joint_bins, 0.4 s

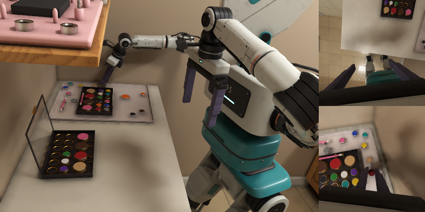R joints 103 102 -104 89 -103 68 28, 377 -693 46, 31 -24 -92, -61 -79 0, 25. L joints 126 25 -79 109 -50 101 -89, 290 64 293, 0 0 -100, 0 -100 0, 128. Torso joints 303. Base. Camera 713 643 683, -40 -78 -49, -91 40 11

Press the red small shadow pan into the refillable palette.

123 113 139 153 134 136 126 0 128 128 128 128 128 128 128 255 128 128 128 128
